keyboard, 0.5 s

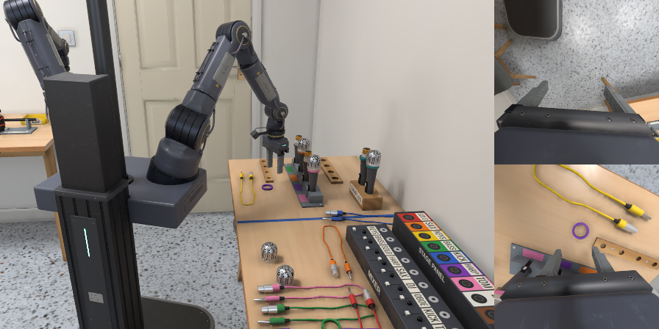R 106 646 1527, 0 100 0, -51 0 86, 58. L -717 447 1683, 0 100 0, -97 0 25, 110. Base. Camera 734, 0 38 92, 100 0 0

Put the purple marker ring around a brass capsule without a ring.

R> a21 f33 w1
